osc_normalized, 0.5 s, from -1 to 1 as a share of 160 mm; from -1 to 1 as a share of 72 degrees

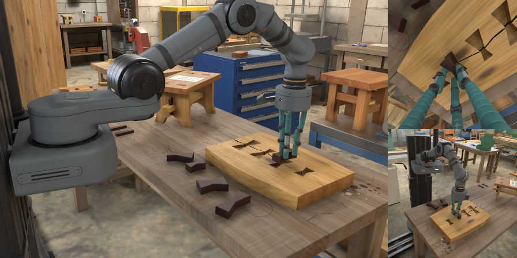R 678 71 88, -1 -1 -100, -25 97 0, 28. Base. Camera 72 -774 534, 32 88 -35, 94 -34 0

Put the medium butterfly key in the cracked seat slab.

[0.021, 0.038, -0.015, 0.000, -0.001, -0.005, 0.71, 0.000, 0.000, 0.000]
